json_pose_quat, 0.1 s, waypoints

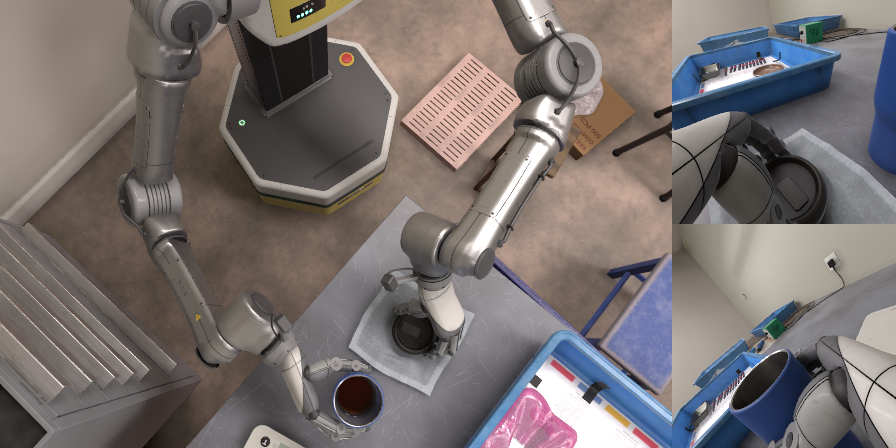R 720 -327 111, 62 74 -28, 77 -64 2, 72, tips 12 8 134, 26 95 135, 8 97 135, -10 98 131. L 694 -180 26, 7 -41 -91, -99 -17 0, 78, tips 10 3 135, 26 -90 136, 7 -92 136, -12 -86 132. Camera 609 -308 1017, -17 12 -98, 55 83 0
{"right": {"position": [0.720, -0.327, 0.111], "rotation": [0.248, -0.719, -0.347, -0.548], "gripper": 0.072, "thumb": [0.012, 0.008, 0.134], "index": [0.026, 0.095, 0.135], "middle": [0.008, 0.097, 0.135], "ring": [-0.010, 0.098, 0.131]}, "left": {"position": [0.694, -0.180, 0.026], "rotation": [0.136, 0.746, -0.631, 0.163], "gripper": 0.078, "thumb": [0.010, 0.003, 0.135], "index": [0.026, -0.090, 0.136], "middle": [0.007, -0.092, 0.136], "ring": [-0.012, -0.086, 0.132]}}

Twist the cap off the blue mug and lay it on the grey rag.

{"right": {"position": [0.721, -0.327, 0.111], "rotation": [0.249, -0.720, -0.347, -0.547], "gripper": 0.073, "thumb": [0.012, 0.007, 0.134], "index": [0.026, 0.096, 0.136], "middle": [0.007, 0.097, 0.135], "ring": [-0.010, 0.099, 0.131]}, "left": {"position": [0.694, -0.181, 0.029], "rotation": [0.136, 0.746, -0.631, 0.162], "gripper": 0.097, "thumb": [0.009, 0.007, 0.134], "index": [0.025, -0.108, 0.136], "middle": [0.007, -0.111, 0.135], "ring": [-0.011, -0.104, 0.132]}}
